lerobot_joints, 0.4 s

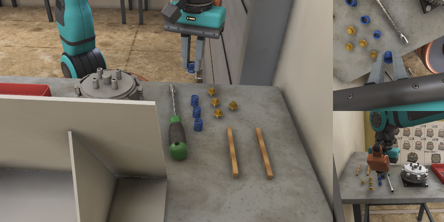R joints -39 -2 110 0 72 -118, 496 355 83, 0 0 -100, -39 -92 0, 16. Camera 1064 285 391, -79 2 -61, 3 100 0
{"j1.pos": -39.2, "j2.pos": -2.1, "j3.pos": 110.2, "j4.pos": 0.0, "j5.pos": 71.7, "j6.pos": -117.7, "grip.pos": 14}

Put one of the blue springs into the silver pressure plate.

{"j1.pos": -30.6, "j2.pos": -4.8, "j3.pos": 107.3, "j4.pos": -0.3, "j5.pos": 77.2, "j6.pos": -120.6, "grip.pos": 0}
